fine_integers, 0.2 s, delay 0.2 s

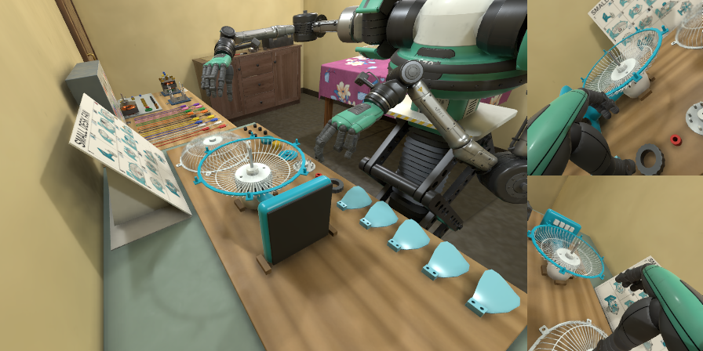R 528 -355 1036, 25 33 -91, 55 72 42, 96, tips 15 -12 123, 21 106 124, 4 106 125, -13 107 122, -28 104 102. L 394 -7 936, 25 -4 -97, -96 13 -25, 70, tips 15 -4 124, 24 -89 125, 6 -90 125, -10 -41 65, -21 -39 59. Base. Camera 773 372 1246, -36 -74 -57, -87 48 -9
52840,-35493,103565,9376,27910,6084,9600,1499,-1208,12305,2110,10568,12423,396,10636,12531,-1254,10675,12161,-2816,10440,10220,39416,-664,93616,-19517,22341,-2965,7047,1513,-398,12421,2369,-8930,12538,592,-8960,12536,-973,-4089,6520,-2108,-3941,5884,0,0,0

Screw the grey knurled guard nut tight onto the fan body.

52866,-35454,103600,9374,27909,6085,9600,1492,-1201,12307,2112,10562,12425,393,10631,12533,-1256,10666,12164,-2816,10434,10224,38571,-661,89126,-22278,22192,47,7146,1516,-310,12417,2364,-8985,12535,588,-9025,12535,-973,-3990,6608,-2150,-3947,5941,13,-11,-1
